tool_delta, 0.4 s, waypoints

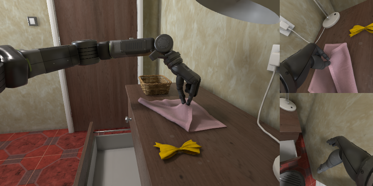R -250 -26 90, 0 100 0, 81 0 -59, 96, tips 15 -12 123, 21 106 124, 4 106 125, -13 107 122, -28 104 102. L 169 224 561, 2 100 -2, -80 3 60, 0, tips 15 -38 125, 17 -55 126, 7 -45 63, -10 -42 56, -22 -42 51. Camera 1088, 0 32 95, 100 1 0

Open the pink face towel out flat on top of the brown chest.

R499499500500500500500 L563525480500501531500t501485494i502515494m500500501r500499500l500500500
